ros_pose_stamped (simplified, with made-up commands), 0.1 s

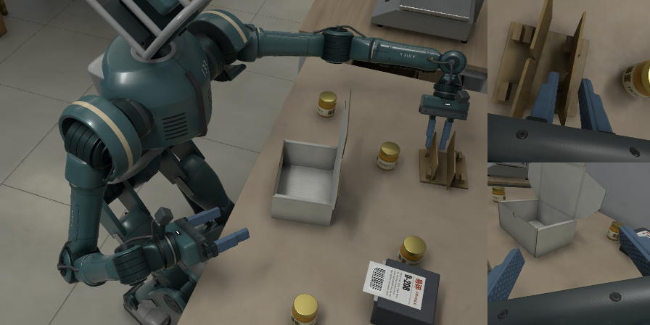R 361 -182 150, 41 91 -7, 84 -34 42, 110. L 615 385 66, 20 -51 -84, -92 -39 1, 24. Base. Camera 743 -697 1001, -39 57 -72, 82 57 1
right_pose: {position: {x: 0.3609, y: -0.1824, z: 0.1495}, orientation: {x: -0.515, y: -0.520, z: -0.638, w: 0.241}}
right_gripper: {position: 0.1100}
left_pose: {position: {x: 0.6153, y: 0.3846, z: 0.0664}, orientation: {x: 0.799, y: -0.530, z: 0.236, w: 0.162}}
left_gripper: {position: 0.0244}
base: {forward: 0.0000, left: 0.0000, turn_left: 0.000}

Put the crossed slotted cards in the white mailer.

right_pose: {position: {x: 0.3609, y: -0.1824, z: 0.1495}, orientation: {x: -0.515, y: -0.520, z: -0.638, w: 0.240}}
left_pose: {position: {x: 0.6144, y: 0.3841, z: 0.0664}, orientation: {x: 0.798, y: -0.530, z: 0.235, w: 0.162}}
left_gripper: {position: 0.0004}
base: {forward: -0.0001, left: -0.0002, turn_left: 0.000}
